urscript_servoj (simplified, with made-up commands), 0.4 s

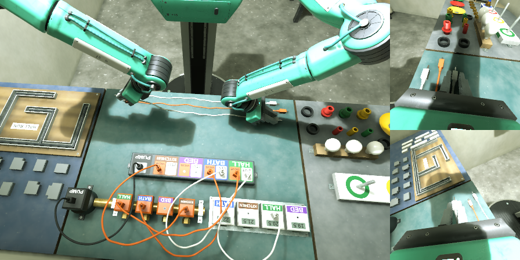R joints 113 20 -130 117 102 -97 11, 442 -225 130, -12 -70 -71, -97 24 -7, 12. L joints 100 23 -142 119 76 -98 4, 433 310 17, 6 81 -58, 100 -8 0, 19. Torso joints 652. Base. Camera 858 50 747, -44 -3 -90, -7 100 0
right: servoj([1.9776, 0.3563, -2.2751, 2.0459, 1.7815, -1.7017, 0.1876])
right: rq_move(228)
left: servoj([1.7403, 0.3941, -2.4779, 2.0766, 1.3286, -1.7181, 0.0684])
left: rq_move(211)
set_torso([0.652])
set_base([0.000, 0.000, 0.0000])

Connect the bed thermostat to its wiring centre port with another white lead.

right: servoj([1.9766, 0.3558, -2.2755, 2.0452, 1.7812, -1.7013, 0.1876])
right: rq_move(255)
left: servoj([1.7256, 0.4063, -2.4649, 2.0733, 1.3143, -1.7355, 0.0658])
